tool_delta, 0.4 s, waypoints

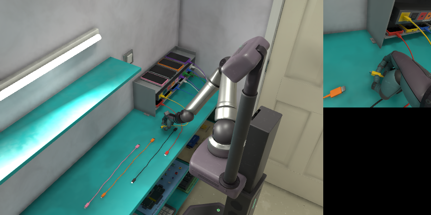R 24 1338 1408, -43 90 -10, -22 0 97, 0, tips 18 36 106, 19 55 108, 7 44 67, -10 40 59, -21 40 54. Base. Camera 2165, 1 64 77, 100 -1 0

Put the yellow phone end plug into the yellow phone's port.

R503514402491500518501t500506498i501494497m500501496r499501498l500502497 B500500501
